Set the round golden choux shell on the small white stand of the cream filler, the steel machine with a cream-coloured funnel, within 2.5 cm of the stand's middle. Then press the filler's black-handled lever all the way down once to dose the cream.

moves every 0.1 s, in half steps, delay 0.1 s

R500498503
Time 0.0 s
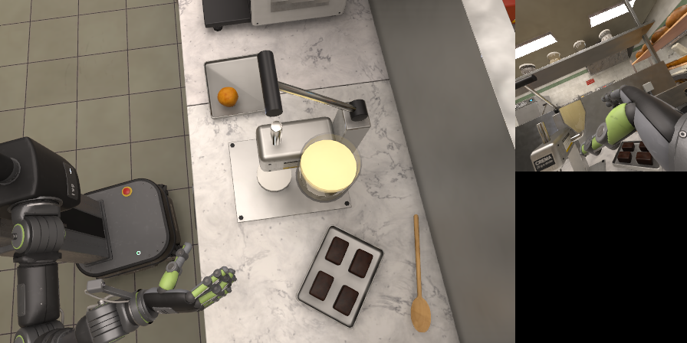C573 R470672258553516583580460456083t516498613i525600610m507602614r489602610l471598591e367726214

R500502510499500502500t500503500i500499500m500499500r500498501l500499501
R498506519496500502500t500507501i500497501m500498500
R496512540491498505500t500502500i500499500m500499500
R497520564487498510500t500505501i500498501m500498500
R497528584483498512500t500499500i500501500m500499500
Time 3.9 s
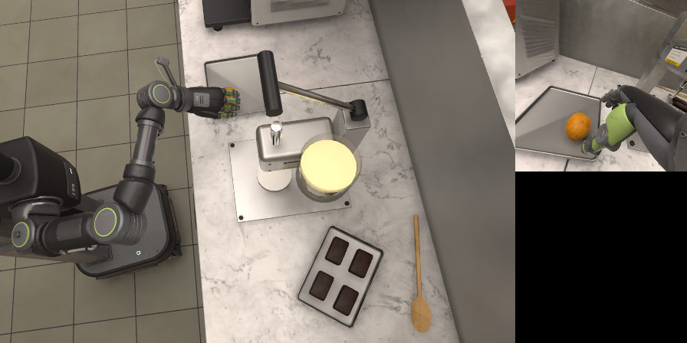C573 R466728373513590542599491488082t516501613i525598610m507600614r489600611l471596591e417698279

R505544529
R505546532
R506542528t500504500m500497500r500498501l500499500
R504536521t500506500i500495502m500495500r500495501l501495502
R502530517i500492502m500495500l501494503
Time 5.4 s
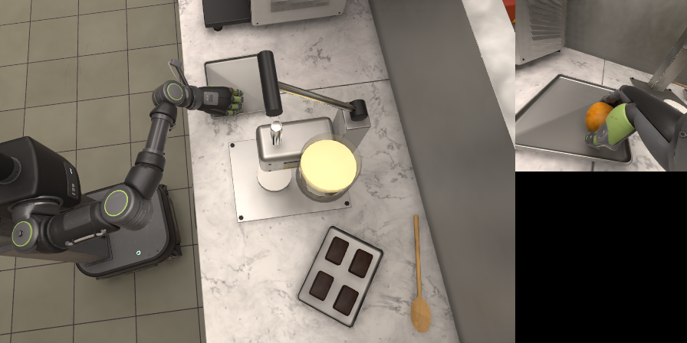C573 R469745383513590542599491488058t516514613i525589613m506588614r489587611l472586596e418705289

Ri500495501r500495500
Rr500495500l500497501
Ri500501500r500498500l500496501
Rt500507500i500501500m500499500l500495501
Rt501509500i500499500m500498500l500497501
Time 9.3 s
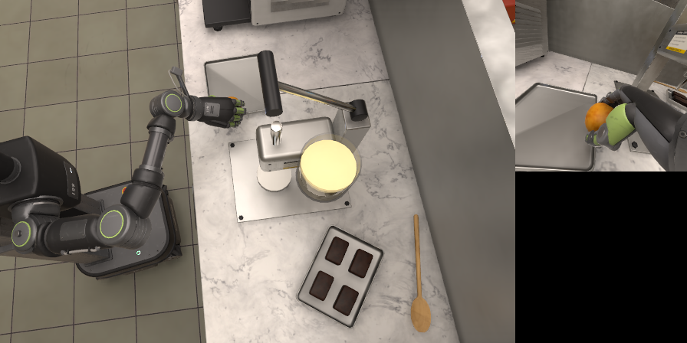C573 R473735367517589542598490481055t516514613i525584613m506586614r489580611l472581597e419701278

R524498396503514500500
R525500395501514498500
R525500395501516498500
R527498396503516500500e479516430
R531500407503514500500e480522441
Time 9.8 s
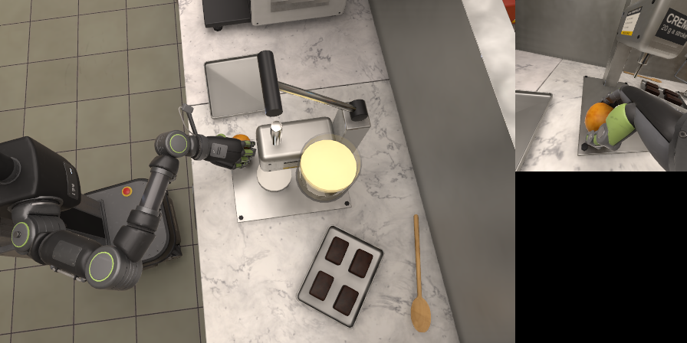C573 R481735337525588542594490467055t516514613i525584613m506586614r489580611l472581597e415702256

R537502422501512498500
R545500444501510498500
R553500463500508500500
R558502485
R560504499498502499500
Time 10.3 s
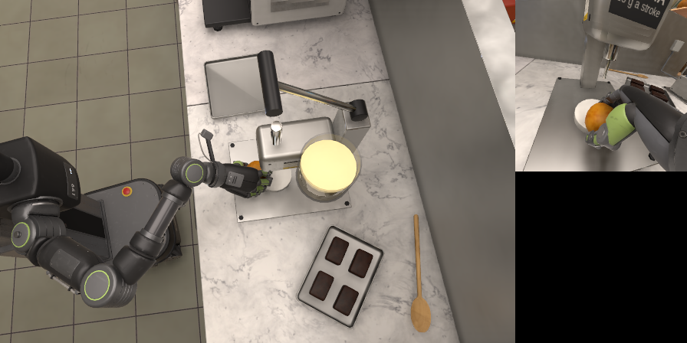C573 R494736320528587541590490458055t516514613i525584613m506586614r489581611l472581597e412706247

R545506505
R529506505
R515508504
R505512504501500498500t500505500i499498501m500499500l500499500
R500508503t500502500i500499500r500499500l500500501
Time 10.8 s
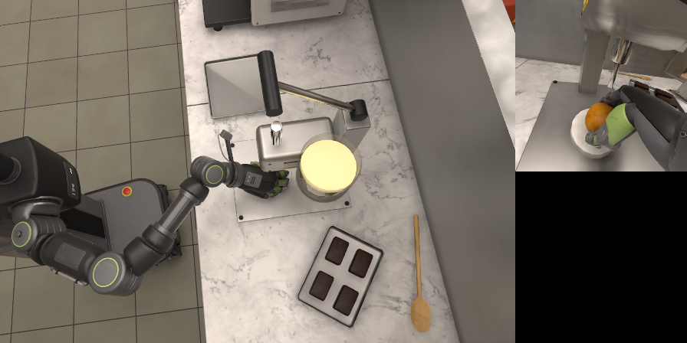C573 R503738321529587540590490458055t516514613i525584613m506586614r489581611l472581597e415706253

Rt500499500i500501500m500501500r500501500l500501500
Rt500499500m500502500r500502500l500502500
Rt500498500i500502500m500502500r500503500l500502499
Rt500497500i500502500m500503500r500503500l500502499
Rt500493500i500506499m500506500r500507500l500504499
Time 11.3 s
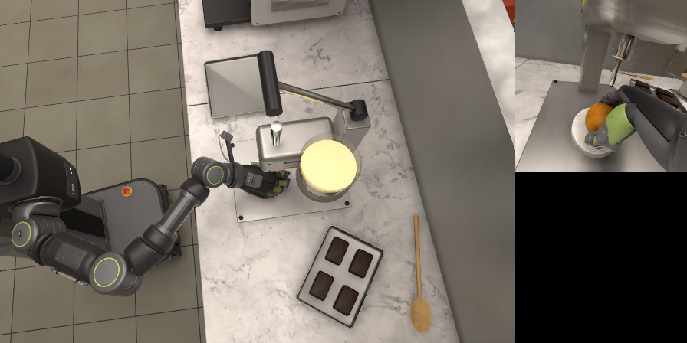C573 R503739321529587541590490458059t516512613i525586613m506588614r489583611l472582597e415707253

Rt500491500i500509498m500508500r500512500l499511496
Rt500493500
Rt500497500i500504499l500508497
Rr500503500
Rr500502500
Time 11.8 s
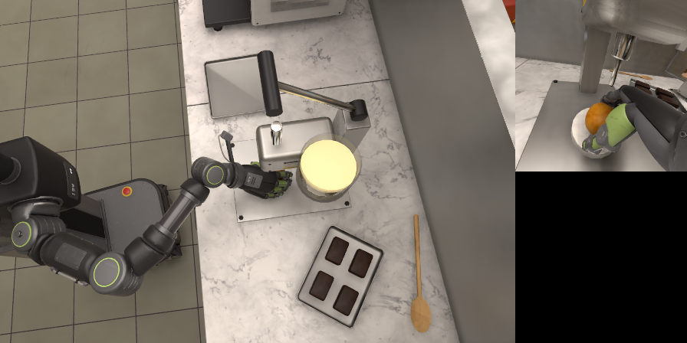C573 R503739321529587541590490458075t516504613i525594612m506596614r489595611l471592594e415707253

hold
hold
R493494492t500495500i500506498m500505500r500502500l499504498
R487488482t500494500m500506500r500504499
R477480464i500506498r500505499
R466472453498498499500
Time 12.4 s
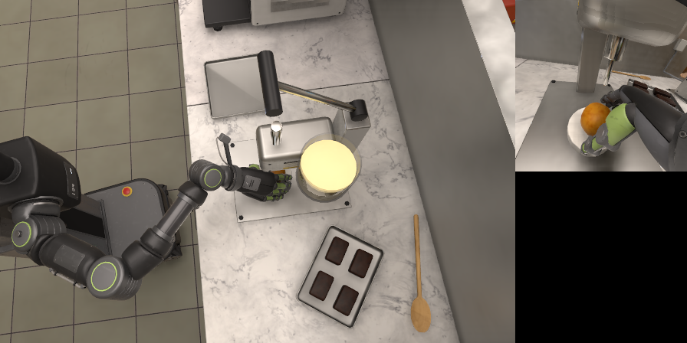C573 R502737318529587541590489458083t516499613i525597611m506601614r489600611l471597591e414707250

R450468457495496496500
R434466471491492495500
R420462485486488492500
R411458496485484490500
R414446506482482488500
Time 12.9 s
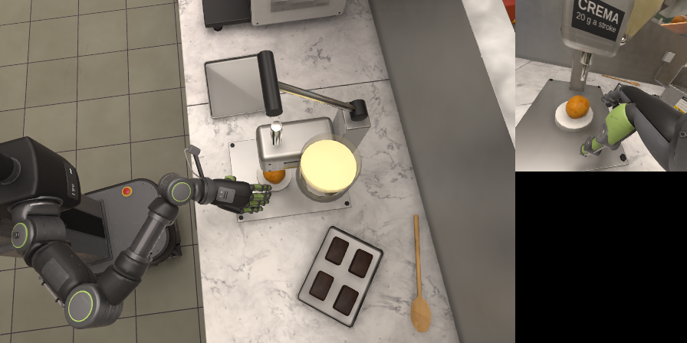C573 R485729309532588536592481465083t516498613i525599610m506602614r488602610l471597591e405706237

R425432514480480487500e481492485
R446418526479480488500e496482502
R468410534480480489500
R489404540482482488500
R499404543483484489500
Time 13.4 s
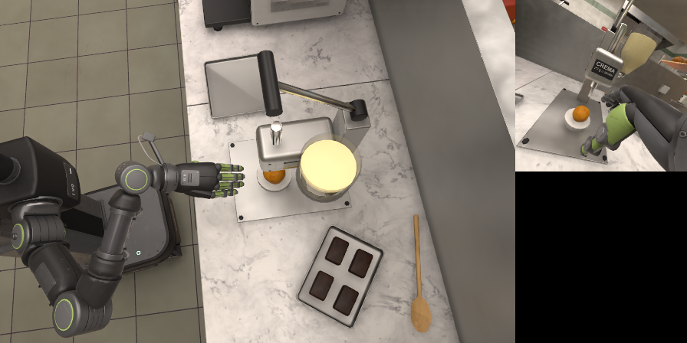C573 R471708314537589527593466486083t516498613i525599610m506602614r488602610l471597591e401702234

R504404544483484489500
R505406542484484488500
R505404542484484488500
R503406541486484489500
R503416538486486489500
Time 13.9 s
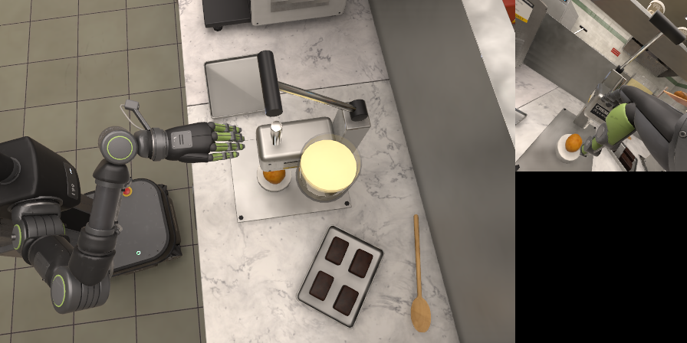C573 R473682325542589519590456506083t516498613i525599610m506602614r488602610l471597591e405689246

R504430531489488488500e505476542
R503448522493490492500
R502470514495494496500
R499484507
hold
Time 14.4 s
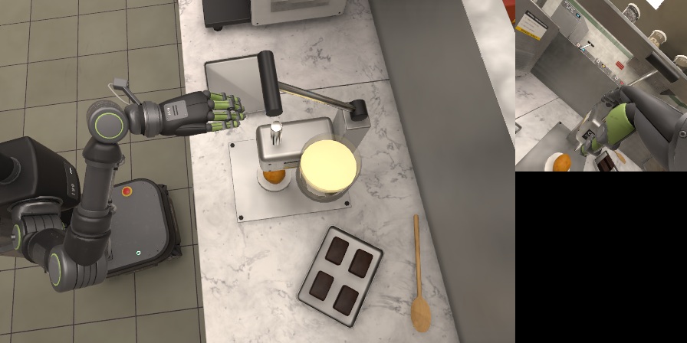C573 R474668331546587515586452518083t516498613i525599610m506602614r488602610l471597591e405683257

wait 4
R498500503
hold
hold
hold
R499496502
R499488502e500490500
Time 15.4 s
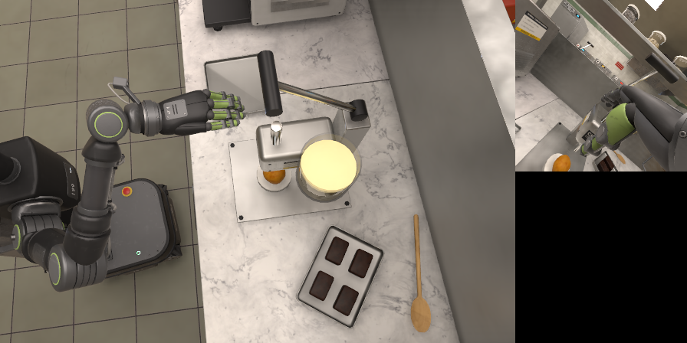C573 R474668331546587516585451518083t516498613i525599610m506602614r488602610l471597591e405682257

R498476503e501478498
R496464502e501464498
R496454502e500458500
R498446503e499452504
R498444503e498452506
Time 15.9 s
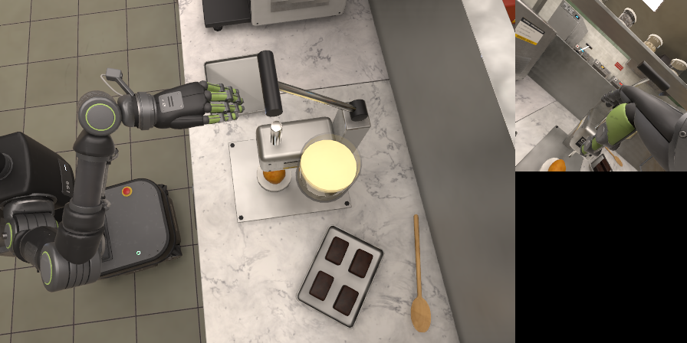C573 R474659331546587516585451518083t516498613i525599610m506602614r488602610l471597591e405675257

R498454503e499458502
R499460502e498462499
R499462502e500462497
R497460500e501462498
R497458500e501460498
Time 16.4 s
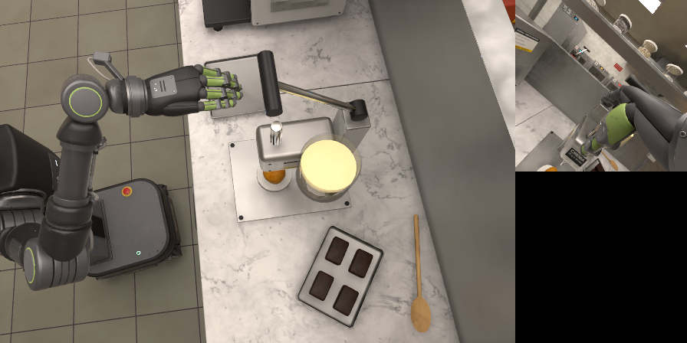C573 R474647331546587516585451518083t516498613i525599610m506602614r488602610l471597591e405663258

R498454503e500456500
R498456503e500456500
R498456503e500456500
R497456500e500458500
R497458500e500460500
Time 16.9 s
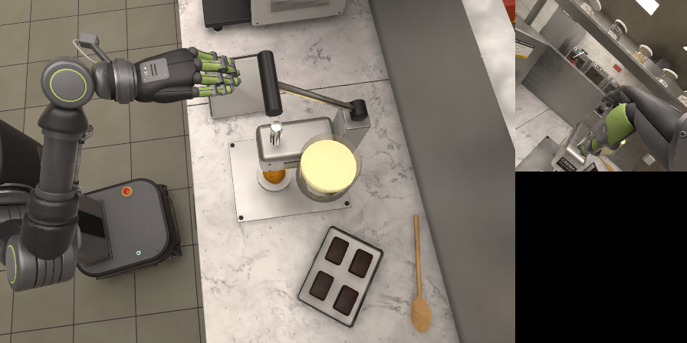C573 R474635331546587516585451518083t516498613i525599610m506602614r488602610l471597591e405652258

R498460503e500460500
R498462503e500462497
R498470503e502464494
R498482503e502478494
hold
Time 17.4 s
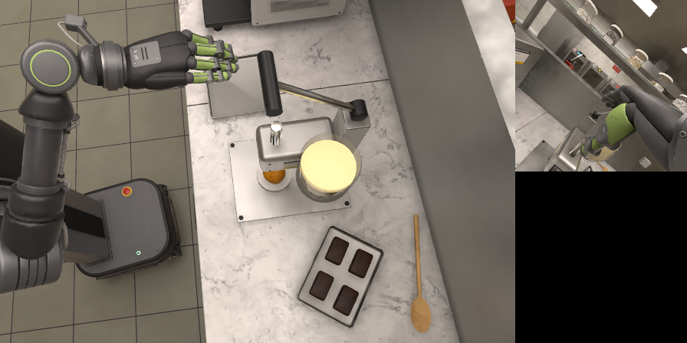C573 R474625331547587516585451518083t516498613i525599610m506602614r488602610l471597591e405641257

hold
hold
hold
hold
Rt509506502i500505498m500502500
Rt536525499i501512495m500510497r499505498l500501499
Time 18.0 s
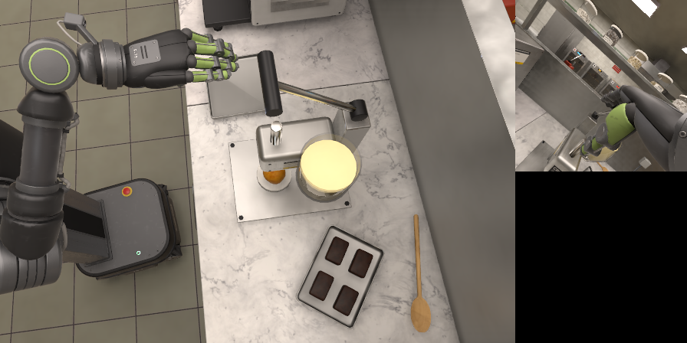C573 R474625331546587516585451518083t516498613i525599610m506602614r488602610l471597591e405640257

Rt552550485i502524486m499521491r497515492l497505497
Rt542569467i503529478m499528484r495522486l492511492
Rt507573458i503521483m499524485r494525480l490512489
Rt488551468m499514490r496516485l491512488
Ri501504496m499509492l494508491
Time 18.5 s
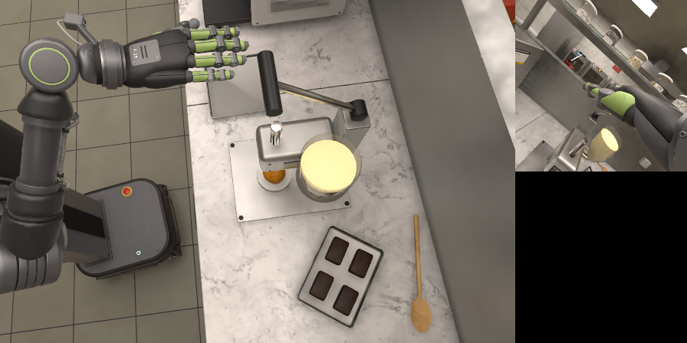C573 R474625331546587516585451518038t571577579i528628591m506633599r483627593l463607584e405640257

Ri500502497m499505494r499503496l497504495
R499498502t492505498i500502497m500504495l499501498
R509500502
R522500505
R548502510
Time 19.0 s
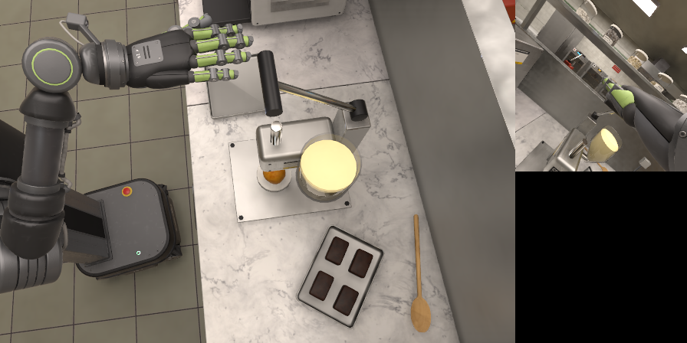C573 R475625331546587516586451518025t555594569i528630589m505640591r481632587l459613577e405640257

R573504514
R587504516
R592504517
R578506514
R557510509
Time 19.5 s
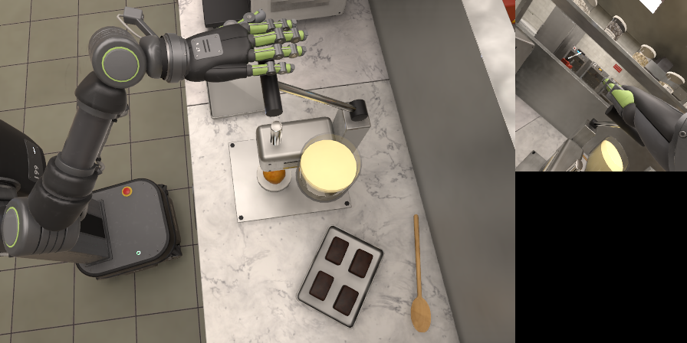C573 R497627334545588515586452518024t554594569i528630589m505640591r481632587l459613577e409641270

R532516505
R516524502
R497532500
R480540499500500497500
R468546498
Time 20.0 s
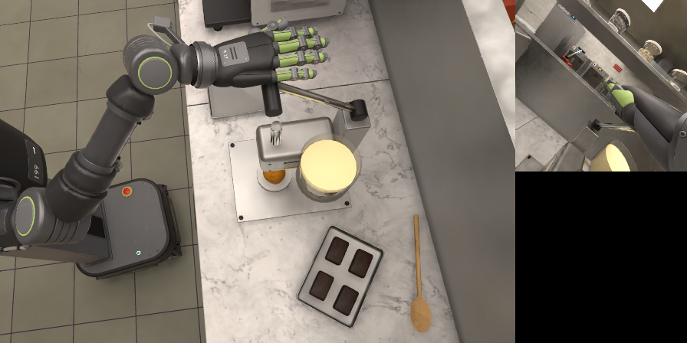C573 R502634335547587515585451518024t554594569i528630589m505640591r481632587l459613577e412644274

R467554497501500498500
R470558499
R473562499
R478566498500500500500e503528461
R483568499
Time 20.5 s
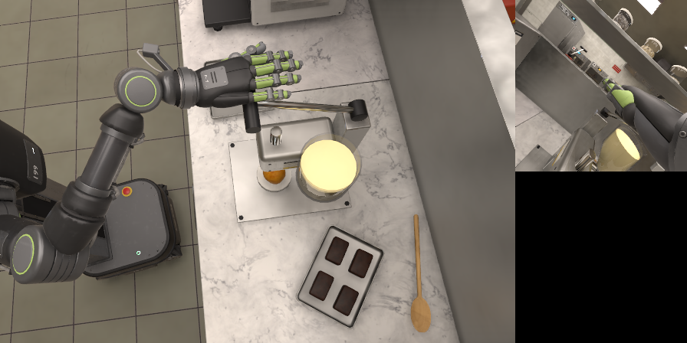C573 R494648334549586515584449518024t554594569i528630589m505640591r481632587l459613577e411648260

R489566501
R494562501502498501500
R496552502
R499538502
R500528503500500500500
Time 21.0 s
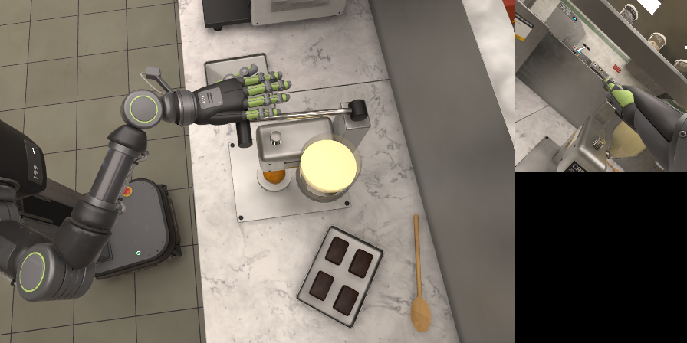C573 R491662334550585516583448518024t554594569i528630589m505640591r481632587l459613577e412654253

R500524503
R502520501
R503518502
hold
hold
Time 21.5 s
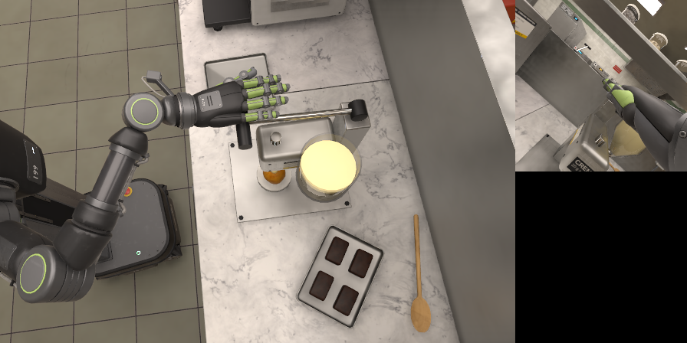C573 R491664334550585515583448519024t554594569i528630589m505640591r481632587l459613577e412654252

R505504504
R508490503
R510462503
R512436504
R509424505
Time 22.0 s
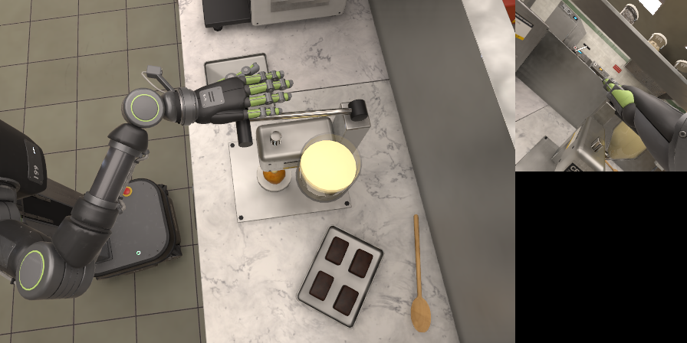C573 R492659334550585515583448518024t554594569i528630589m505640591r481632587l459613577e412653253

R508422503
R506420502e501480531
R506420502
R508422503
R503420505
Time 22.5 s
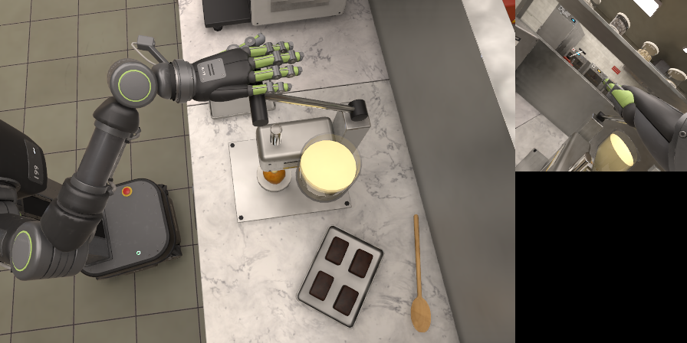C573 R495638334549586516584448518024t554594569i528630589m505640591r481632587l459613577e411647261

R483426502
R457438496
R425458491
R403476487
R400488487501500498500
